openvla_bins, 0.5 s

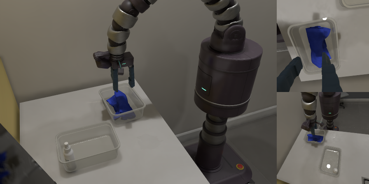R -102 -19 1235, -5 72 69, -92 24 -31, 64. Camera 835, -2 -82 -57

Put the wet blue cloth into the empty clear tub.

129 110 112 128 128 128 141
